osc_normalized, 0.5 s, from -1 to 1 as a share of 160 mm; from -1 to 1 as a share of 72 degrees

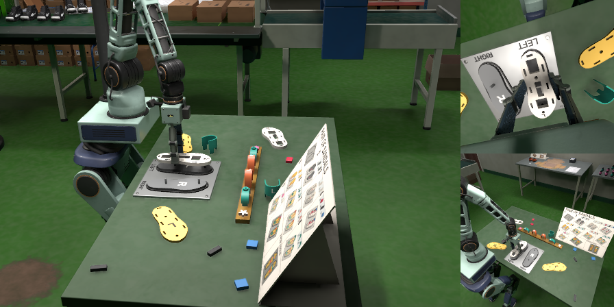R 247 -176 884, -1 1 -100, -1 100 1, 56. Base. Camera 642 -1670 1616, -13 89 -43, 99 13 -3

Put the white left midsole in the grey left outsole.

[0.001, -0.006, -0.110, -0.002, -0.003, 0.000, 0.34, 0.000, 0.000, 0.000]
